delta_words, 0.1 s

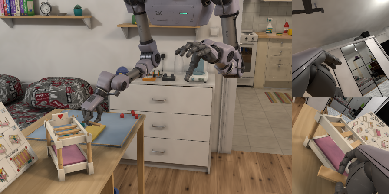R -248 543 1387, -3 100 -2, -68 -3 -74, 8, tips 15 30 108, 22 60 110, 5 45 64, -12 42 57, -27 39 53. L 125 202 1047, -63 54 -56, 27 83 50, 96, tips 15 12 123, 26 -105 124, 5 -106 125, -16 -106 122, -40 -102 103. Base. Camera 679, 0 28 96, 100 0 0

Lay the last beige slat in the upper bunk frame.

R left 10 up 56 near 7 ccw 5 close 8t500503499i500496498m500500500r500499501l500500500 L right 0 tipaway 0 B500500500
